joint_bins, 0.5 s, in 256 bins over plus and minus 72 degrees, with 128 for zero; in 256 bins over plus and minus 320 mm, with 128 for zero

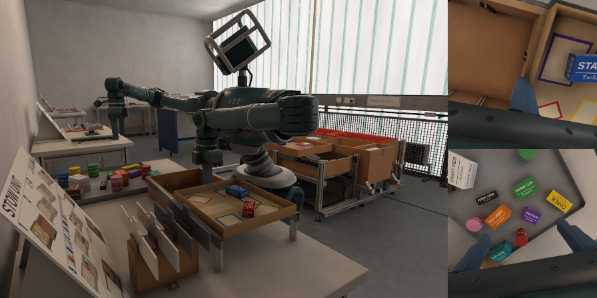R joints 116 73 -100 107 -78 102 -115, 400 -371 980, -1 0 -100, -51 -86 0, 110. L joints 100 48 -99 136 -87 83 -99, 305 148 874, 0 -1 -100, 10 100 -1, 0. Torso joints 303. Base. Camera 769 825 1169, -60 -77 -21, -79 62 -1

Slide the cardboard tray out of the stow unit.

128 128 128 128 128 128 128 255 144 127 137 121 150 137 131 35 128 128 128 128
